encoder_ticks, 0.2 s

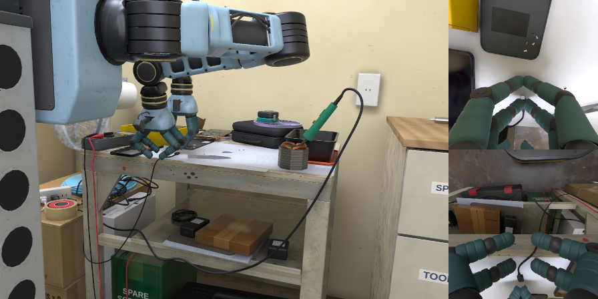R joints 93 46 -108 140 68 -80 8, 331 -118 627, 19 0 -98, 3 100 0, 17, tips 19 -17 109, 19 16 110, -19 16 109, -19 -17 109. L joints 91 -11 -99 62 -85 82 -13, 451 -125 646, 0 0 -100, 6 -100 0, 0, tips 19 6 130, 19 -6 131, -19 -5 131, -19 6 131. Torso joints 419. Base. Camera -526 -528 841, 94 27 -19, 28 -96 3
3107,2573,823,3636,2825,1142,2136,17,19,-17,109,19,16,110,-19,16,109,-19,-17,109,3085,1921,917,2758,1083,2980,1895,0,19,6,130,19,-6,131,-19,-5,131,-19,6,131,419,0,0,2048

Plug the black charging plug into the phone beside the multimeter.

3107,2574,824,3636,2825,1143,2134,17,19,-16,110,19,17,109,-19,17,110,-19,-16,109,3081,1919,917,2751,1086,2982,1890,0,19,0,127,19,5,125,-19,6,126,-19,-5,126,419,0,0,2048
